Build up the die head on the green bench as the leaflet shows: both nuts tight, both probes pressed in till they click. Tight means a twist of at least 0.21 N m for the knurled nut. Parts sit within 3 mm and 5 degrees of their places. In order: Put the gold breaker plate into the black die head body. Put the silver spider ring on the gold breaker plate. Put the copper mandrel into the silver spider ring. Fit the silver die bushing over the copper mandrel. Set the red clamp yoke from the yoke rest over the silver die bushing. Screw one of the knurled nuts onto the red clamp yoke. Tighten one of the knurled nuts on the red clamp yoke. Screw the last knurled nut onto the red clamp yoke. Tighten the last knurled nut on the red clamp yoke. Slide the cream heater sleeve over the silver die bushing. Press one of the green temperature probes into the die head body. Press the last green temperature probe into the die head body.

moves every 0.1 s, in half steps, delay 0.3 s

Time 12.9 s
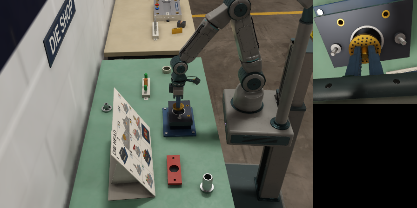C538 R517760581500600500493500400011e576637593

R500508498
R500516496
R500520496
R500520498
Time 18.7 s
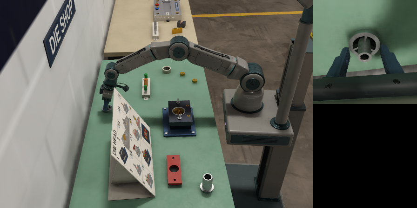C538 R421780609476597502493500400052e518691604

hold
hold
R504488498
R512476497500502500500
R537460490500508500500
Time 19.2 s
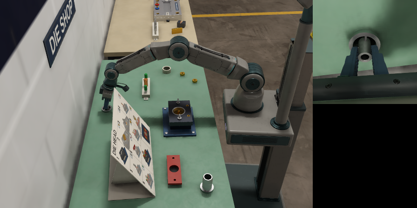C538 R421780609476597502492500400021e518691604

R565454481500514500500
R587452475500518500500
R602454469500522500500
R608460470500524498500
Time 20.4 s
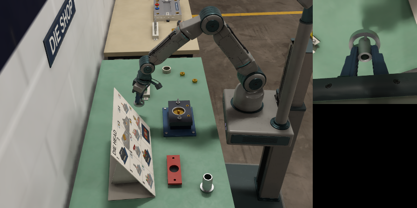C538 R470760595478597511454499411021e550650588

R614482466500526498500
R612488468500524498500
R608494470500522498500
R592504473500516500500
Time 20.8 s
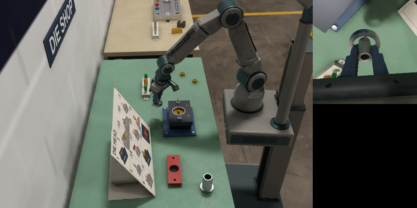C538 R493756588480597515437499422021e568641583

R569514480500512500500
R539518488
R516514495
hold
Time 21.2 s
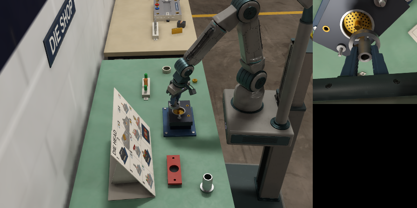C538 R515756581483597518426499433021e584635584

R502502500
hold
hold
R500506500
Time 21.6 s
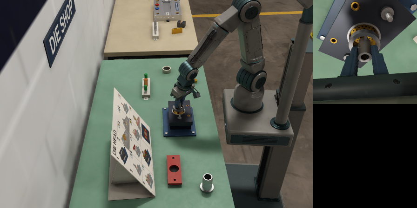C538 R517758581484597518426500433021e584636584

R500514502
R500518502
R500516500
R500518500
R500522500
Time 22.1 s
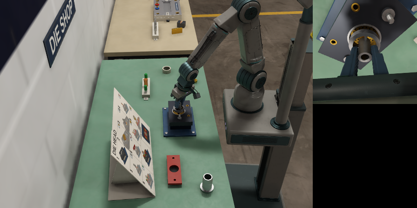C538 R517760581484597518426500433021e583636583

R500522500
R500516500
R500508500
hold
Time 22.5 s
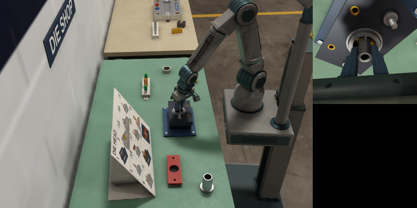C538 R517764581483597518426500433021e580637581

hold
R500504500500500500515
hold
hold
hold
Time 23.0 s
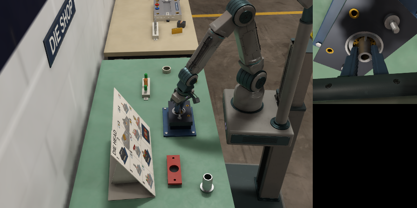C538 R517766581484597518426500433021e578638580

R502494502
R502482502
R498466504
R493454510498500500500
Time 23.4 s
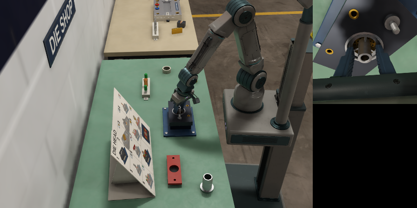C538 R517766581484597518426500433036e578638580

R482454531498498498500
R465460558496498496500
R452470580496496494500
R445480591494496494500
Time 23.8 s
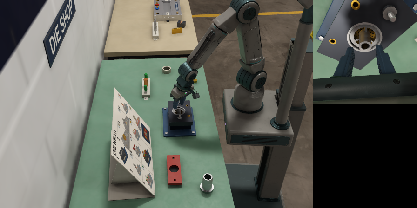C538 R516759582484597517426500433036e582636583

R445490595494494494500
R445496597494494494500
R443498595494494494514
R443500595492494494500
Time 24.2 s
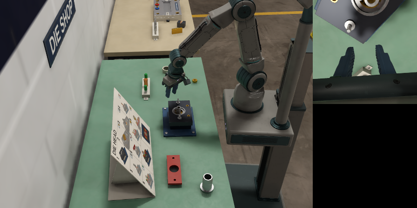C538 R507753599487598513428500431036e581636588

R445504595492492494500
R445508595494492494500
R445512593494494494500
R445516593494494494500
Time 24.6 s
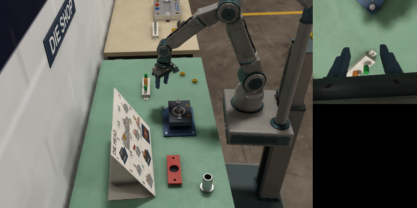C538 R495753619492599507431500428050e568640594

R445522593494494494500
R447526591496494494500
R454532580496496496500
R465534560498498498500
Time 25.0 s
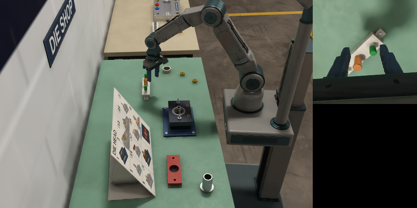C538 R484756638496600502434500424050e554648603

R480530537
R489522515500500500500
R496512504
hold
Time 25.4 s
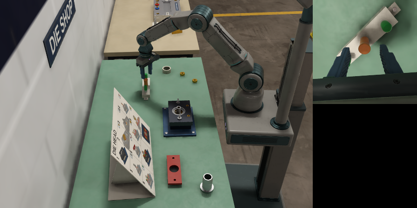C538 R475762654500600500436500423050e542659614

hold
hold
hold
R498512502
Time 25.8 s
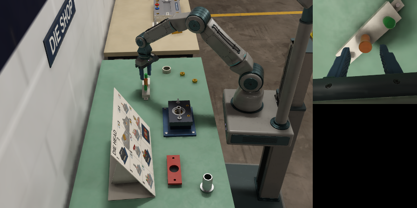C538 R475765655500600500436500423050e540662615

R496524502
R496540502
R498548502
R500542500
R500526500
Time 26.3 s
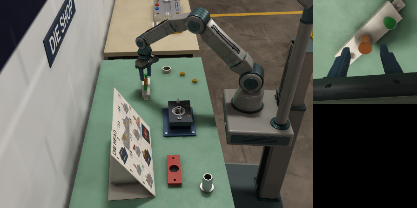C538 R474767655500600500436500423050e539663616

R500510500
hold
hold
R500500500500500500460
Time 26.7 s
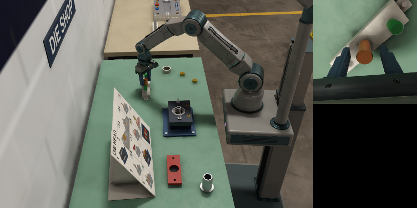C538 R474775655500600500436500423050e536666617

R500500500500500500460
R500500500500500500462
hold
hold
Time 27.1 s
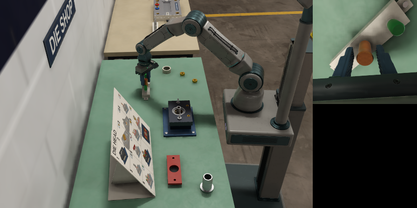C538 R474775655500600500436500423026e536666617

hold
R500486500
R500472498
R502458494500498500500
R509452486
R522450463500498500500
R537450440500496500500
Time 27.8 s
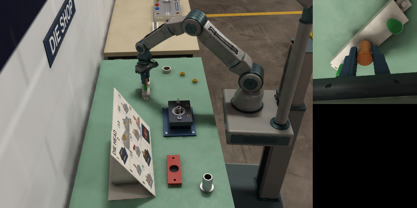C538 R474773655500600500436500423024e537665617

R548452420
R553456411500494498500
R557460407500494498500
R557464405500492500500
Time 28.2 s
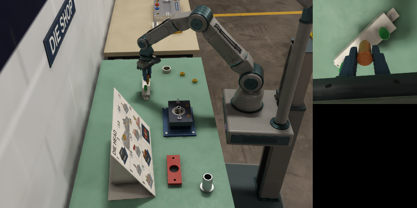C538 R478763648500600500438500422024e543657611

R557466405500492500500
R557468405498492498500
R557470405498492498500
R559474405498492500500
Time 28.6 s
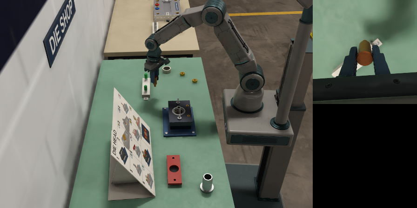C538 R489755629500600500441500419024e557646602

R559478403500494500500
R559480403500494498500
R557486403500494498500
R555492407498494500500
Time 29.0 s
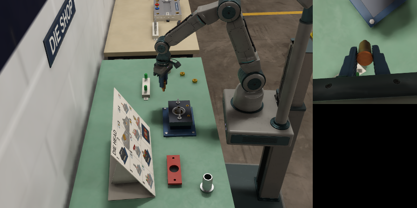C538 R501749609500600500446500416024e571639595

R546504422498496500500
R535514442
R518518467500498500500
R507514486500498500500
